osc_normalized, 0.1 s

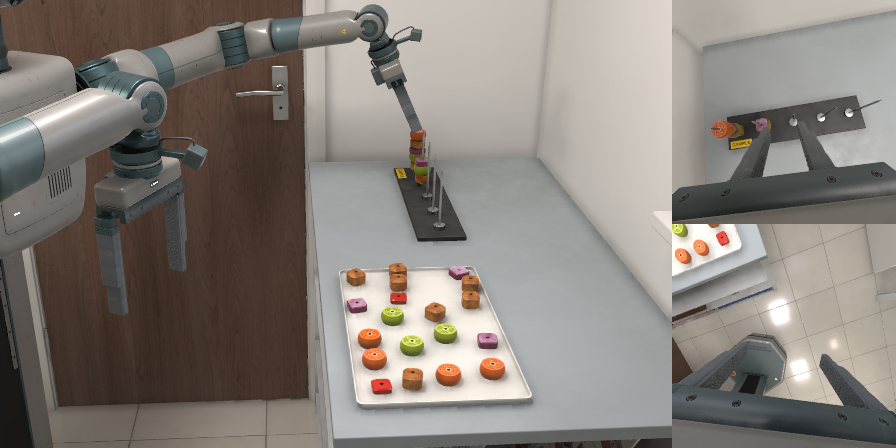R 486 -191 1075, 0 0 -100, 0 -100 0, 128. L 517 824 1019, 36 18 -91, 44 -90 0, 47. Base. Camera 1162 -1058 1644, -37 83 -41, 91 41 0

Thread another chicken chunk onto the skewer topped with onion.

[0.000, 0.000, 0.000, 0.000, 0.000, 0.000, -1.00, 0.070, -0.130, -0.005, -0.003, 0.001, -0.022, 0.26, 0.000, 0.000, 0.000]
